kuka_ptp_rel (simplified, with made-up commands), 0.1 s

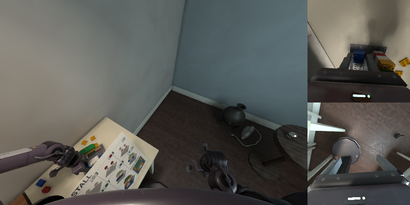R joints -42 -7 8 130 -5 -88 -6, 242 -250 117, 0 0 -100, 0 -100 0, 110. L joints 62 79 -116 100 -37 -13 53, 285 423 42, 0 0 -100, 79 61 0, 45. Torso joints 944. Base. Camera 131 1 803, 67 -1 -75, -2 -100 0

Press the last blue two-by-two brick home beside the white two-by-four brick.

L: PTP_REL {A1 0.69, A2 1.16, A3 0.55, A4 1.32, A5 -1.41, A6 -0.46, A7 -0.20}
